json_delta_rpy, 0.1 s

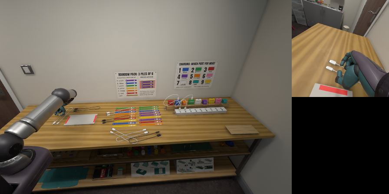R 611 168 56, -37 5 -93, 7 100 2, 7, tips 18 32 106, 18 63 107, 6 44 74, -10 40 66, -22 39 60. Base. Camera -320 -613 823, 85 1 -52, 1 -100 0

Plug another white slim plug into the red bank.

{"arm": {"position": {"x": -7.3, "y": 2.7, "z": -9.4}, "rotation": {"roll": 1.8, "pitch": 1.5, "yaw": 0.0}}}
